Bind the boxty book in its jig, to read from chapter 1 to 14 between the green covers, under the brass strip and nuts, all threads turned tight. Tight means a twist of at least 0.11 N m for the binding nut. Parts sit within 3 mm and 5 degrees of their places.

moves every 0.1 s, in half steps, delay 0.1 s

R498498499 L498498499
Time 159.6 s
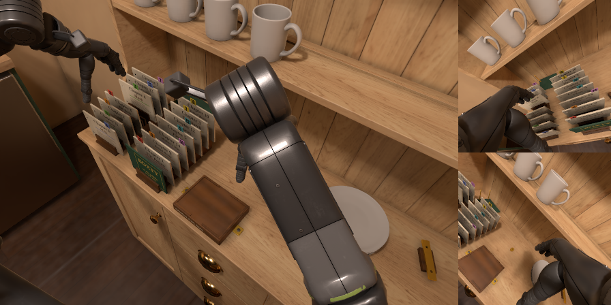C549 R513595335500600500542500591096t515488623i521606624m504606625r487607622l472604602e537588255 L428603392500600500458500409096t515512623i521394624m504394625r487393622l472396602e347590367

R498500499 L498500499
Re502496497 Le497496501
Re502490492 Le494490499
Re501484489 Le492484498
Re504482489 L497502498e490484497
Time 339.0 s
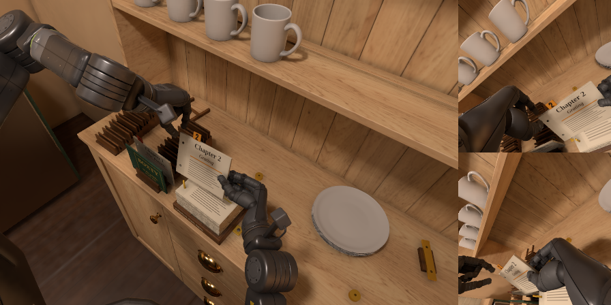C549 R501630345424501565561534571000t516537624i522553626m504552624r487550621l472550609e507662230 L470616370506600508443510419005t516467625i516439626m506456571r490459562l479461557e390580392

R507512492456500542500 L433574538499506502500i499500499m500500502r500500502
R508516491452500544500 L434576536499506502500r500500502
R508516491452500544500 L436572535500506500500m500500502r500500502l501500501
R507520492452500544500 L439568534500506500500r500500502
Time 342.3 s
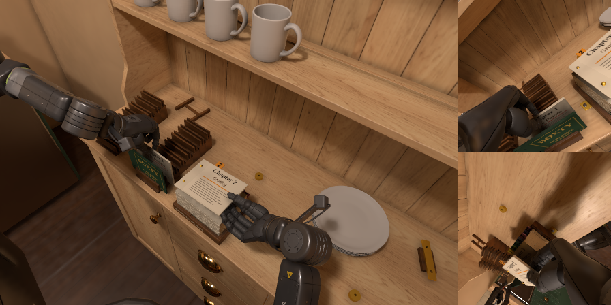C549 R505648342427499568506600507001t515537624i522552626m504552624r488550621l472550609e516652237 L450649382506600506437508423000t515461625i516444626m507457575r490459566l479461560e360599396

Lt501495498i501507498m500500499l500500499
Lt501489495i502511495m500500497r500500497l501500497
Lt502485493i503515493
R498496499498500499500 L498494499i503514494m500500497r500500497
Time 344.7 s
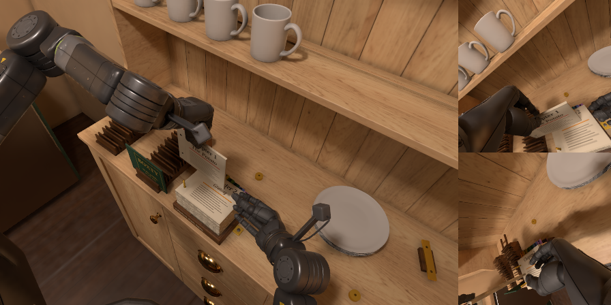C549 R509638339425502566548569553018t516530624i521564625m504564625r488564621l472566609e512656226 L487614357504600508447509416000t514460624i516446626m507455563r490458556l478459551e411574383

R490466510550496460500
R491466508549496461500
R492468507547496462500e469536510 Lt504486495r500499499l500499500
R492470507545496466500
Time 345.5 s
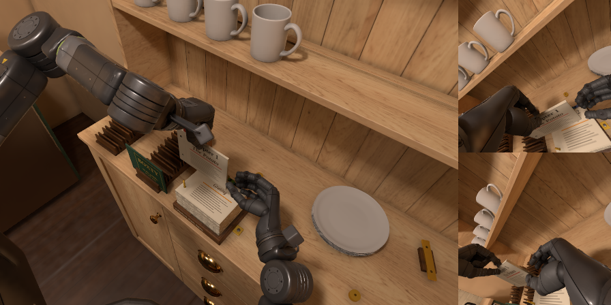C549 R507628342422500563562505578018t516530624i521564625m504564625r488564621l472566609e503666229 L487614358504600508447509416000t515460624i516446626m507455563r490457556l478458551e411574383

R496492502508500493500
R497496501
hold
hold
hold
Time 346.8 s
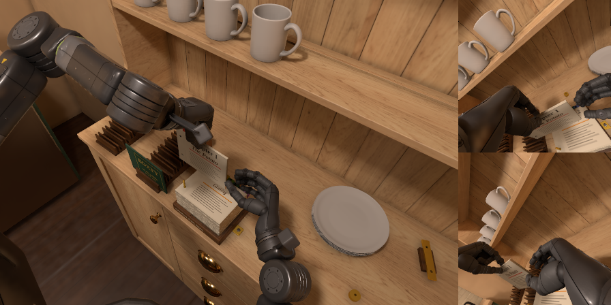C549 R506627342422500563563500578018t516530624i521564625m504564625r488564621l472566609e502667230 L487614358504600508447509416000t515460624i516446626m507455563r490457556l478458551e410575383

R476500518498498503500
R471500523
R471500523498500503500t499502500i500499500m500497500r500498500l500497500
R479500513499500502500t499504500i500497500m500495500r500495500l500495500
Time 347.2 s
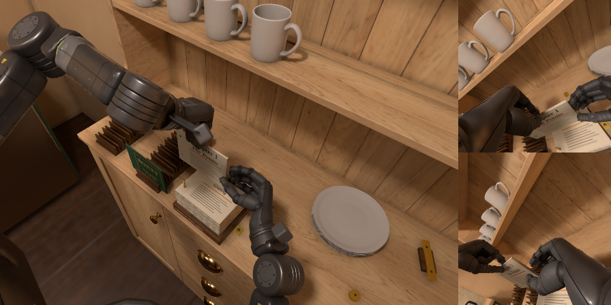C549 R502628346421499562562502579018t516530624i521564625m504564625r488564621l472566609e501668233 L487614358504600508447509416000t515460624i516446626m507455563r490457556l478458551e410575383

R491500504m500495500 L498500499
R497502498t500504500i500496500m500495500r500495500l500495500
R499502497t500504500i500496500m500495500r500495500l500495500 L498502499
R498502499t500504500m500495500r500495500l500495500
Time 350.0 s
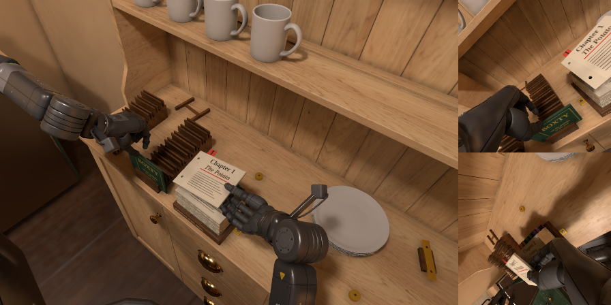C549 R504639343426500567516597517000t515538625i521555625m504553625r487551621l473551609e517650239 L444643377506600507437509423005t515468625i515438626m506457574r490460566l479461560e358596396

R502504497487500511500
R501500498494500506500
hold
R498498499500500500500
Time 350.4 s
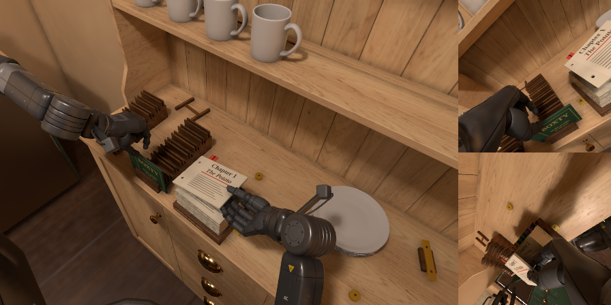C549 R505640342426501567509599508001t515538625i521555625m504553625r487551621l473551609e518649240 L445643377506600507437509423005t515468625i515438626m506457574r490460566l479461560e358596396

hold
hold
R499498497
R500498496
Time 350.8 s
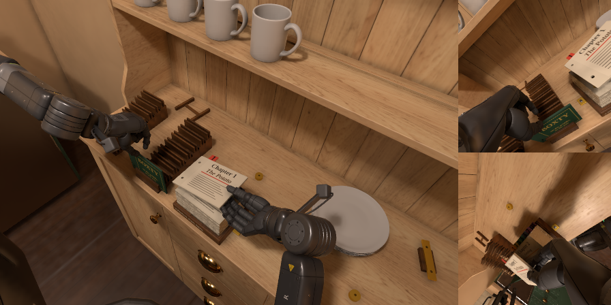C549 R505640343426501567509599508000t515538625i521555625m504553625r487551621l473551609e518649240 L445643377506600507437509423005t515468625i515438626m506457574r490460566l479461560e358596396

L502498497
hold
hold
R501498498 L498498499
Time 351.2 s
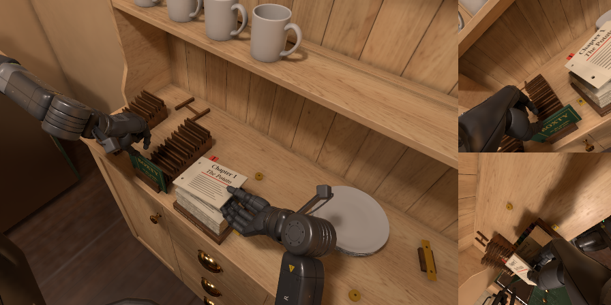C549 R505640342426501567509599508000t515538625i521555625m504553625r487551621l473551609e518649240 L445643377506600507437509423005t515468625i515438626m506457574r490460566l479461560e359596396

Rm500495497
R499500497502502501500 L497506498
R498502496503502502500 L498522496
R498504495506504501500 L499532497
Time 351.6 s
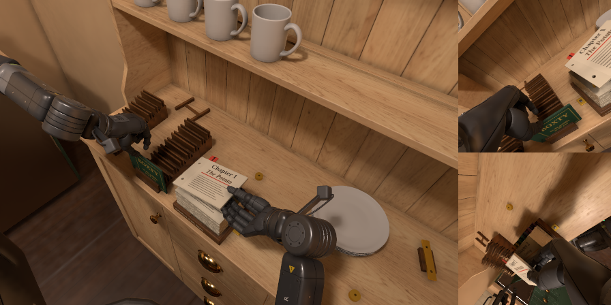C549 R505640342426500568509599509000t515538625i521555625m503552625r487551621l473551609e517650239 L445645377506600507437510423005t515468625i515438626m506457574r490460566l479461560e359597396

R498504495508504502500 L499536497499500502500
R500508496505504503500 L499528497
R499512497
R498516499 Lt500494500i501507500
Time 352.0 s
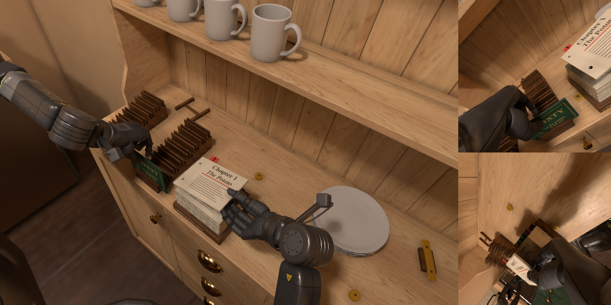C549 R505642342428497569508599512000t515538625i521555625m503552625r487551621l473551609e516652237 L445651377505600507437509423005t515468625i515438626m506457574r490460566l479461560e359600396

R497518498
R497516498 Li501508499
R498516499 L498498499t500495500i501507499
R498514499 Lt500495499
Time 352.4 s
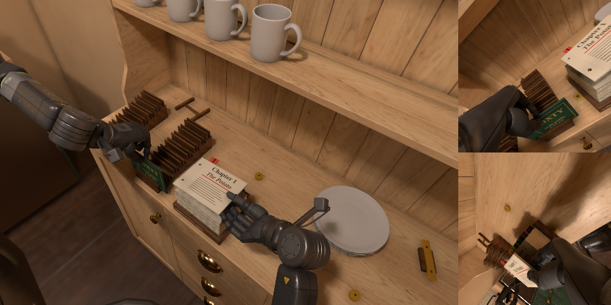C549 R505646342428497569508599513000t515538625i521555625m503552625r487551621l473551609e515653236 L445651377505600507437509423000t515462625i516446626m506457574r490460566l479461560e359600396

Lt500495498i501506498l500500499
Lt501490496i502511496m500500497r500500497l500500498
Lt501485494i503515493l501500497
Li502514494m500500497r500500497
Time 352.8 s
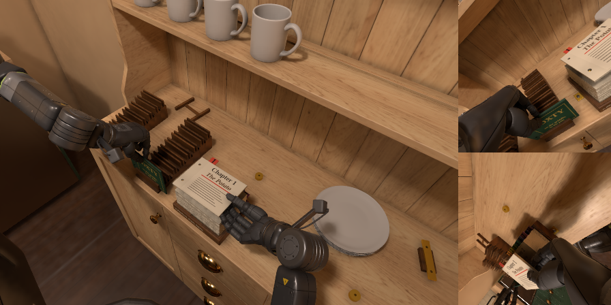C549 R505647342428497569508599513000t515538624i521555625m503552625r487551621l473551609e515654236 L445651377505600507437509423000t515461624i517447626m506457572r490460564l479461558e359600396

R501494498 Li502514494m500500497r500500497l501499497
R501484498 Lm500500497r500500497
R498476499 Lm500500497r500500497l500500498
R498472499 Lm500500497r500500497l500500498
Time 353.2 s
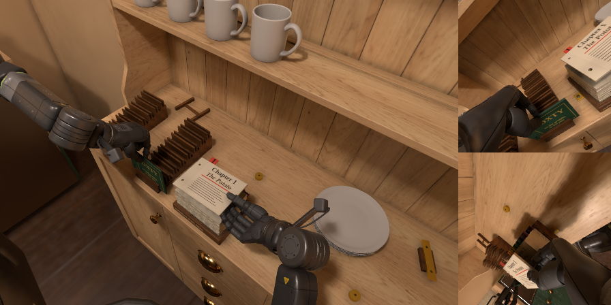C549 R505645342428497569508599512000t515538624i521555625m503552625r487551621l473551609e515653236 L445651377505600507437509423000t515461624i516447625m506457568r490460561l479460555e359600396

R499478497
R499486497 Lm500500497r500499497l500499498
Rt499513495i499492497m501494497
hold
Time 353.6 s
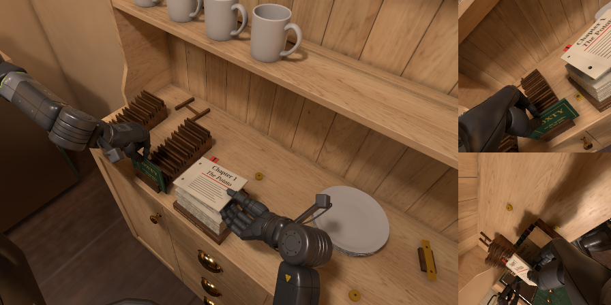C549 R505642342428497569508599512000t515538625i521555625m503552625r487551621l473551609e516652237 L445651377505600507437509423000t515461624i516447625m506457565r490460558l478460553e359600396

Lm500499498r500499499l500499498
hold
R499498497503502499500
R499502497 Lt502485495m500499499r499499499l500499499
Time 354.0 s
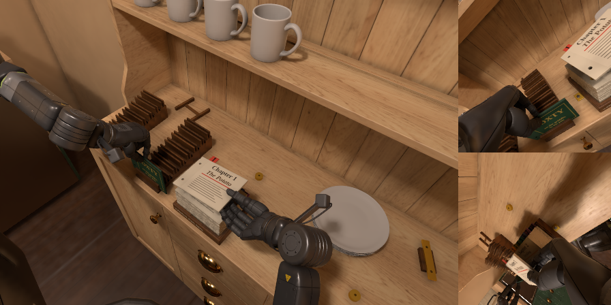C549 R505642342428497570508599513000t515538624i520554625m504552625r487551621l473551609e516652237 L445651377505600507437509423000t515461624i516447625m506456563r490459557l478459551e359600396

R499510497
R500512500500502500500
hold
R500502500
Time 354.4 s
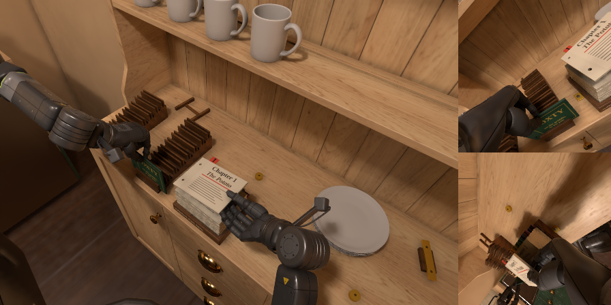C549 R505644342429497571508599513000t515538624i520554625m504552625r487551621l473551609e515653236 L445651377505600507437509423000t515461624i516447625m506455563r490458556l478458551e359600396

R499500497
R498502496
R496500495
R498500496
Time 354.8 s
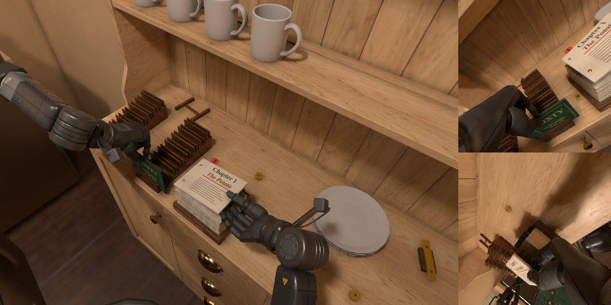C549 R505645342429497571508599513000t515538624i520554625m504552625r487551621l473551609e515653235 L445651377505600507437509423000t515461624i516447625m506455563r490458556l478458551e359600396

R498500499
R502500501
R502500501
R500500500
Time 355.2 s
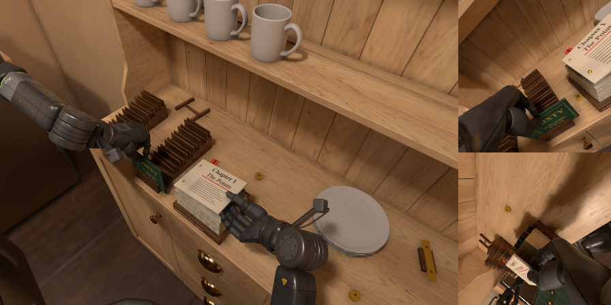C549 R505645342429497571508599513000t515538624i520554625m504552625r487551621l473551609e515653236 L445651377505600507437509423000t515461624i516447625m506455563r490458556l478458551e359600396

hold
R498500496
R496500495
R498502496
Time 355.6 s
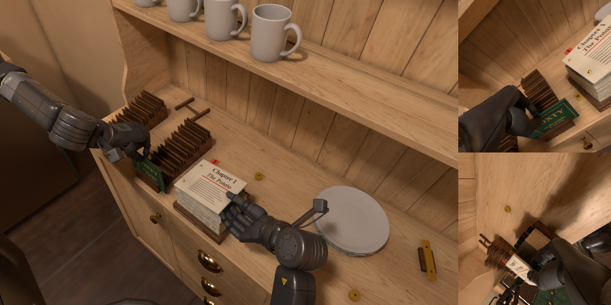C549 R505646342429497570508599513000t515538624i520554625m504552625r487551621l473551609e515654235 L445651377505600507437509423000t515461624i516447625m506455563r490458556l478458551e359600396

R501506498
R501506498
hold
R498500499
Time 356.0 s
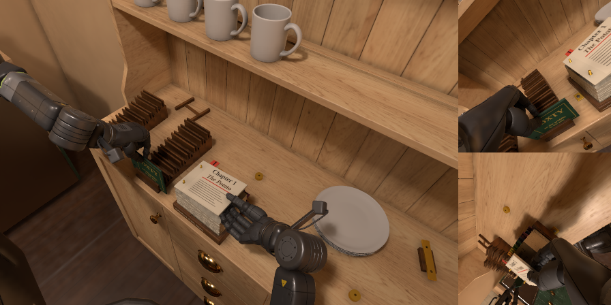C549 R505647342429497571508599513000t515538624i520554625m504552624r487551621l473551609e515654235 L445651377505600507437509423000t515461624i516447625m506455563r490458556l478458551e359600396

hold
hold
hold
R498498499498500499500 L499480497
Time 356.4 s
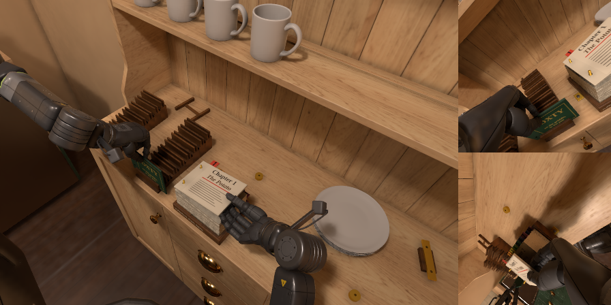C549 R505647342429497571508599513000t515537625i520554625m504552624r487551621l473551609e515654235 L445651377505600507437509423000t515461624i516447625m506455563r490458556l478458551e359600396

R500498500497500498500 L499458497
R499496502496500495500 L499438497
R497496501496500495500t500511497i500495498m500497499 L501424498
R498496499t500504499i500498499m500499499 L513410494e521454496
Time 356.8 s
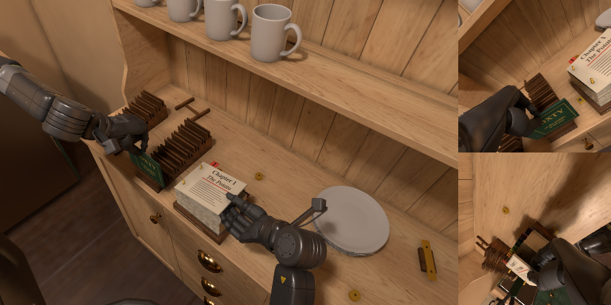C549 R505647343429501571511599510001t514537625i520554625m504552624r487551621l473551609e516653236 L445640377505600507437509423000t515461624i516447625m506455563r490458556l478458551e359596396

Rt500499500i500501500m500501500r500501500l500501500 L527404485500498500500e543444497
R503498495t500499500i500501500r500502500l500502500 L542404478503496499500e560442500
R504500493t500498500i500502500m500502500r500503500l500503500 L551412474503496499500e575444494
R511502488t500498500i500503500m500503500r500503500l500503500 L566428468500494500500e589444488
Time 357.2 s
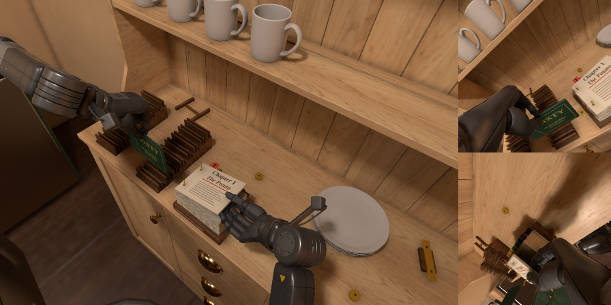C549 R505647342429501571511599510004t515535625i520556625m504553625r487552621l473553609e516652236 L452621373506600508439510421000t515461624i516447625m506455563r490458556l478458551e370584395

R517504482i500502500m500502500 L579446462500494500500
R524500474504500498500t500494499i500507500m500508500r500509500l500507500 L589470456501494498500
R525492473508500493500t500496499m500508500r500509500l499510500 L595486455501492498500
R514484483518498485500r500508501l499510500 L592496455501492498500
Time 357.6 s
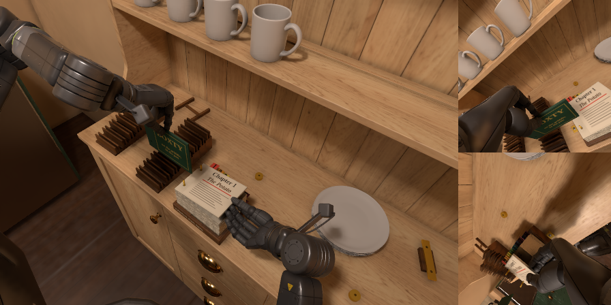C549 R510647338429501571513598512015t514531624i520562625m504561625r487560621l473560609e516652232 L471613365505600508443510418000t515461624i516447625m506455563r490458556l478458551e393576390

R503480495524498477500r500504501l500507500 L585498459503492499500
R495476504533496470500i501501500e486518488 L567500467e573486465
R492472507540496465500 L548498476501496498500
R491468508545496461500 L522498489
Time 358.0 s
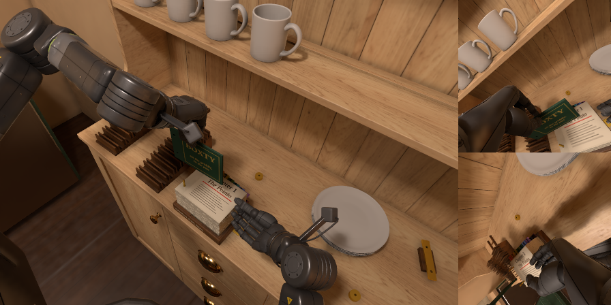C549 R510643338427499569531589534019t515530624i521564625m504563625r487564622l473566609e514655228 L486613358505599509446510416000t515461624i516447625m506455563r490458556l478458551e409573383

R490466510546496459500 L505498496
R490466510549496459500 L497498501
R490468510549496459500
R492468509548496460500
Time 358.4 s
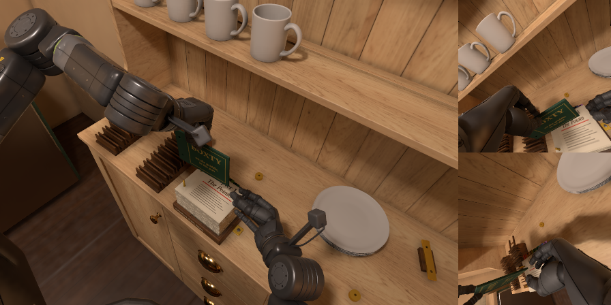C549 R508636340425498566552559561019t515530624i521564625m504563625r487564622l473566609e509660226 L487613357505599509447511416000t515461624i516447625m506455563r490458556l478458551e410573383

R493468508548496460500
R493470508545496461500
R492472507540496465500
R492476507532498472500
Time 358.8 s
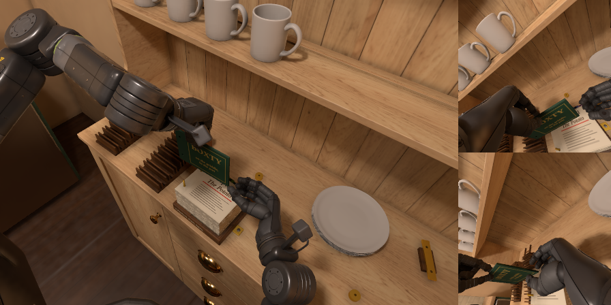C549 R507630341422499563561521576019t515530624i521564625m504563625r487564622l473566609e505665228 L487613357505599509447511416000t515461624i516447625m506455563r490458556l478458551e410573383

R494482506523498479500e480518519
R496486502519498483500
R496490502516498488500
R497494501508500493500
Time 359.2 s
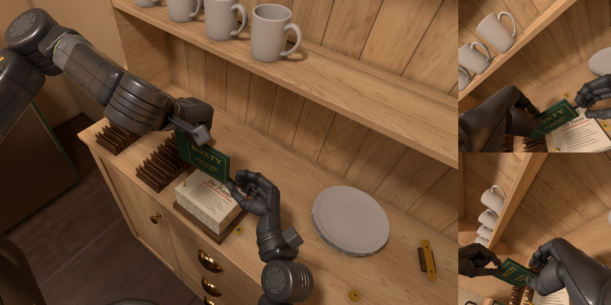C549 R507628342422500562562502578019t515530624i521564625m504563625r487564622l473566609e501668231 L487613357505599509447511416000t515461624i516447625m506455563r490458556l478458551e410573383

hold
hold
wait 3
R495498502 L496498500
hold
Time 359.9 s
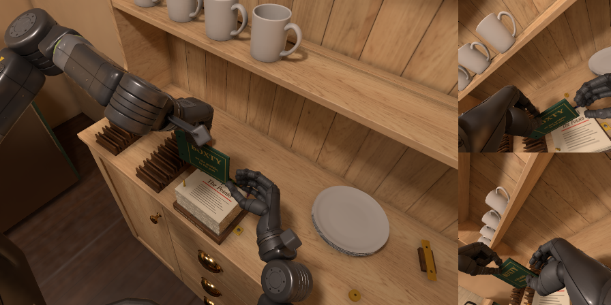C549 R507627342422500562562500578019t515530624i521564625m504563625r487564622l473566609e501668231 L487614357505599509447511416000t515461624i516447625m506455563r490458556l478458551e410573383

hold
hold
R498496503503496499500 Lt503485494r500499500
R497496510504492498500
R490496517504490498500 L497498501
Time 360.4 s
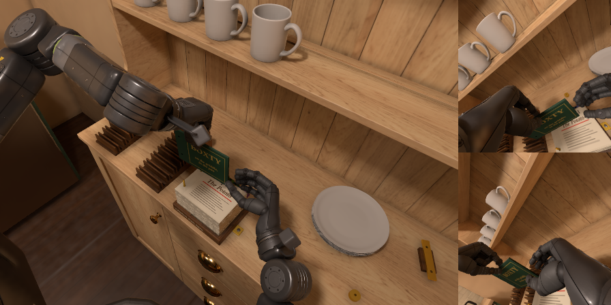C549 R506627343420499561561499580019t515530624i521564625m504563625r487564622l473566609e501668233 L487613357505599509447511416000t516460624i516447625m506455563r490458556l478458550e410573383

R481498521504492498500
R475498520503494499500
R472498516t500502500i500498500m500498500r500497500l500498500
R481498510t500504500i500496500m500496500r500494500l500495500
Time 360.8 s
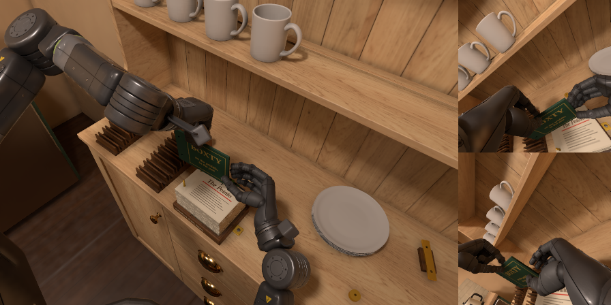C549 R503627347417499556556497583019t515530624i521564625m504563625r487564622l473566609e500668238 L487614358505599509447511416000t516461624i516447625m506455563r490457556l478458550e410573383

L498500499
R498500499t500504500i500496500m500496500r500494500l500495500
R500502500t500503500i500496500m500496500r500494500l500495500 L498502499
R498504499t500503500i500496500m500496500r500494500l500495500 L498502499
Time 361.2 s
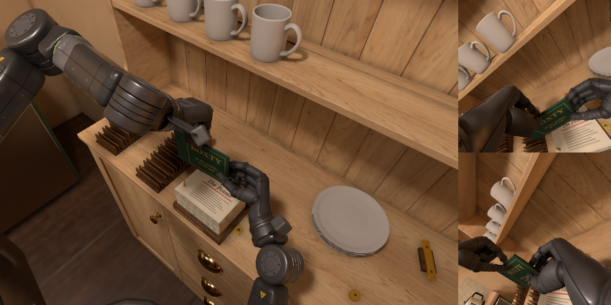C549 R501628348417499556556497583010t515534624i521559625m504559625r487557622l472561609e500668238 L487614358505599509447511416000t516461624i516447625m506455563r490457556l478458550e410573383

Rt500503500i500495500m500496500r500495500l500495500 L497502498
R498500499t500503500i500495500m500496500l500495500 L497502498
R498500499t500504500i500495500m500496500 Lt502489496i502511496
R498502499t501500500i500498500m500501500l500497500 L498502499t501496499i501504499
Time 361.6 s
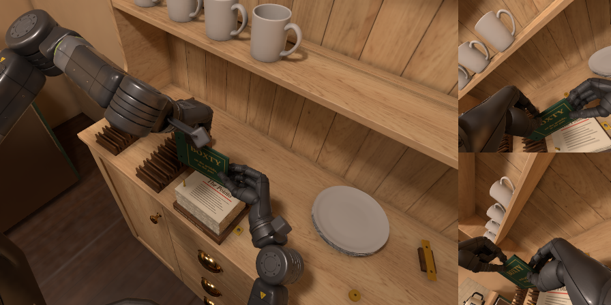C549 R501628348417499556556497583002t515537624i521554626m504554625r487552622l472554609e500669238 L487615357505599509447511416000t516460624i516447625m506455563r490457556l478458550e410574383

R498502499t501506498i499498499m501500500r501497499l500498500 Lt500501500i500499500
R498502499t501511496i499496498m501499499 L498502499t500502500
Rt501515495i499494497m500497499 L498498499t500502500i499499500
R498500499495502504500t501513496i499493497 L496480500t500502500i499498500
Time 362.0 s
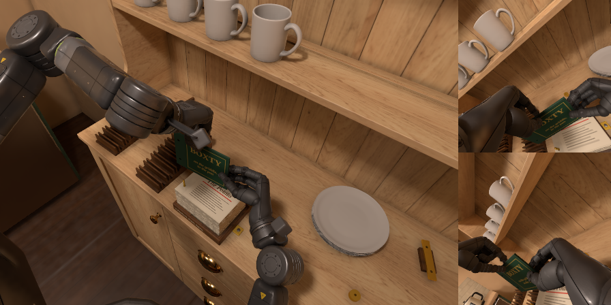C549 R501629348417499556556497583000t515538624i521554626m504553625r488551622l472552609e499669238 L487616358505599509447511416000t515463624i516445626m506455563r490457556l478458550e410574383

R499500497489502507500i499491497m500497499r500498499l500499500 L489462503t500505500i499494499m500500502r500501501l500501501
R498500495481502512500 L463462520500502500500i499494499m500499504r500503503l501503503
R498500495477502517500i500490496 L434478539500504500500t500503500m500501505r500502506l500501504
R500502496471504523500 L415504541497514501500m500502508r500501504l501502504
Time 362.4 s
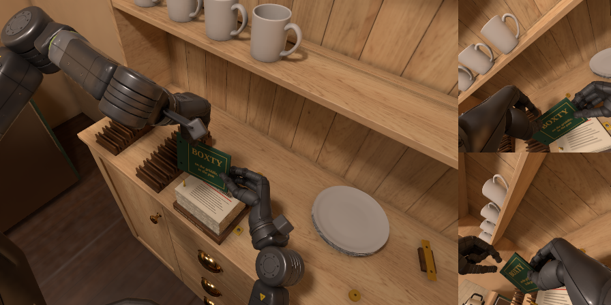C549 R502630347418498557557509582000t515539624i520554626m504552625r488550622l472551609e502667235 L482610360505599509446511416005t515467624i516440625m506454566r490459558l478460552e403573386

R500502496466504524500 L408530533495524504500m500503505r500500503l501501505e389534545
R501506494458504529500 L410546520493532508500m500501504r500500502l501501504e389542538
R503506490453506535500 L417550513493536508500m500500502r500500502l500500503e389548529
R504508489448506539500 L422550508492534507500m500500502r500500502l500500502
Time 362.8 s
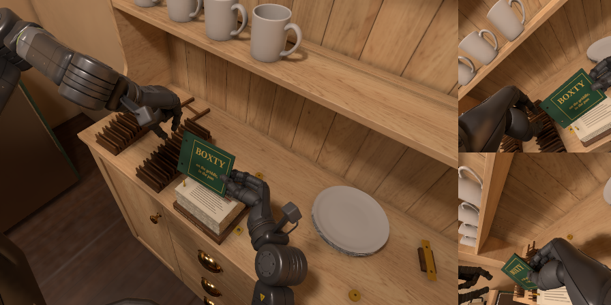C549 R502631347420499560556535575000t515539624i521554625m504552625r488550622l472551609e507663233 L466615366504600506434507425005t515467624i515438625m506457572r490460562l479461557e386579393

R504510489448506539500 L430546506493530505500m500500502r500500502
R504512489448506539500 L449534505495524504500r500500502
R506514490447506541500 L466522504498516503500r500500502
R506514490448506539500 L484510500499508502500
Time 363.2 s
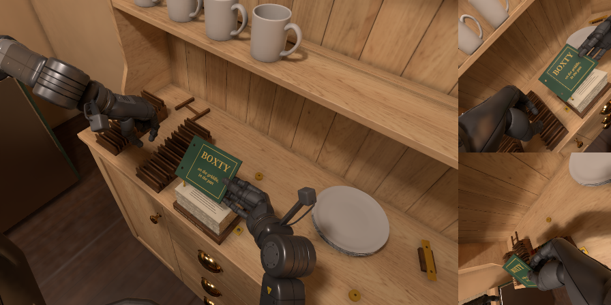C549 R503634345424500565540578548000t515538624i521553625m504552624r488550621l472551609e515653235 L451625368501600501418501442005t515468624i515438625m506457574r490460565l478461559e363589396

R506516490450504536500t500513495i499492497r500499500
R505514491457504531500e511478525
R502510492465504526500e507486525
R500506496476502518500
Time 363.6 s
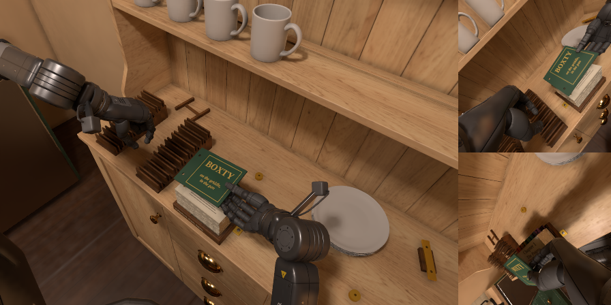C549 R505637343426503567519597517000t515538624i520554625m504552625r487550622l472551609e518648239 L450626368501600500417501444005t515468624i515438625m506457574r490460566l478461559e362590395

R500502496484502512500
hold
R499498497
hold
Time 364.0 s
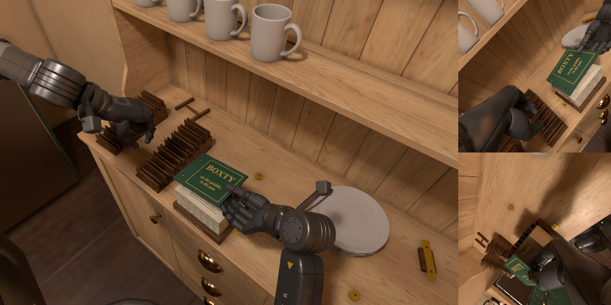C549 R505638343426504567512599507000t515538624i520554625m504552625r487550622l472551609e519647241 L450626368500600500417501444005t515468624i515438625m506457574r490460566l478461559e362590395

hold
hold
hold
R501498498 L499498497
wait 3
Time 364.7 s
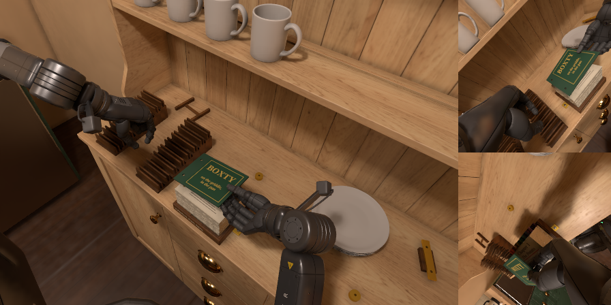C549 R505638343426504567512599507000t515538624i520554625m504552625r487550622l472551609e519647241 L450626368500600500417501444005t515468624i515438625m506457574r490460566l478461559e363590395

R500502496500498500500
R501508494499496497500
R501514494
R498516496
